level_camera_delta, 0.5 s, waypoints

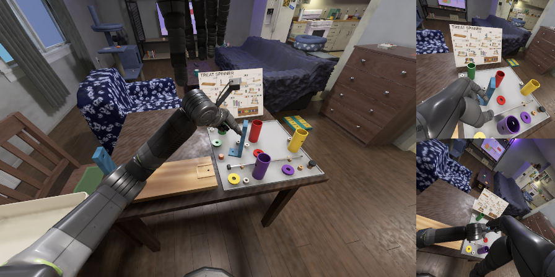R -28 64 241, 0 100 0, 9 0 100, 96, tips 15 -12 123, 21 106 124, 4 106 125, -13 107 122, -28 104 102. L 108 341 420, 68 73 -4, 12 -17 -98, 11, tips 15 -28 125, 15 -65 126, 7 -44 74, -10 -41 66, -21 -39 59. Base. Head 5 37. Camera 578, -1 67 74, 100 1 0

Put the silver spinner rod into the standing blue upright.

R501500500 L578503511499495502501t500499500i500499500m500500500r500500500l501500499 B500500500 E501500
